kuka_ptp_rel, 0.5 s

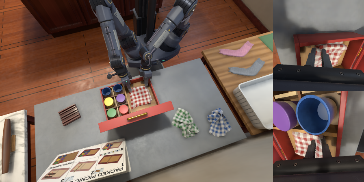R joints 9 0 -10 131 -6 23 -111, 374 -292 858, 40 14 -90, -91 0 -41, 16. L joints -58 47 1 98 -44 42 -2, 376 -170 858, 41 -10 -91, 91 0 41, 16. Torso joints 409. Base. Camera 758 -345 1730, -36 10 -93, 30 95 -2

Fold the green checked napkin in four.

R: PTP_REL {A1 -0.11, A2 -1.66, A3 0.19, A4 -0.30, A5 -0.49, A6 1.98, A7 0.51}
L: PTP_REL {A1 -0.21, A2 -1.11, A3 0.49, A4 0.11, A5 0.55, A6 1.16, A7 -0.39}
